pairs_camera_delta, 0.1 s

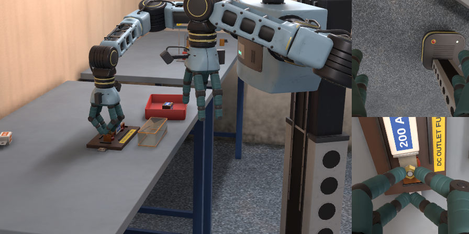R -209 36 1768, 0 95 30, 93 11 -35, 8, tips 19 -12 130, 19 12 130, -19 6 128, -19 -6 128. L 56 -25 1286, 0 95 30, -24 -29 93, 112, tips 19 66 131, 19 -66 131, -19 -66 131, -19 66 131. Base. Camera 1466, 0 -95 -30

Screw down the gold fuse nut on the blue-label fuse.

R: position x=-10 y=-3 z=+8 rotation rx=+0.0 ry=+38.2 rz=+11.9 grip=-8 thumb thumb_x=+0 thumb_y=+8 thumb_z=-3 index index_x=+0 index_y=-14 index_z=-6 middle middle_x=+0 middle_y=-8 middle_z=-4 ring ring_x=+0 ring_y=+8 ring_z=-4 | L: position x=+0 y=+0 z=+0 rotation rx=+0.1 ry=+0.0 rz=+0.0 | base forward=+0 left=+0 turn_left=+0.0
